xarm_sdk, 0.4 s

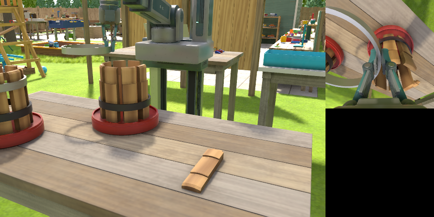R 618 38 247, 4 -2 -100, -59 80 -4, 6. Base. Camera 1505 651 372, -86 -39 -32, -42 91 0
arm.set_servo_cartesian([617.9, 37.9, 246.7, -177.4, 1.1, -143.6])
arm.set_gripper_position(57)
base.move(0.0, 0.0, 0.0)

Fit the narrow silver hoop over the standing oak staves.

arm.set_servo_cartesian([628.3, 146.6, 258.1, -177.2, -0.1, -137.6])
arm.set_gripper_position(0)
base.move(0.0, 0.2, 0.0)
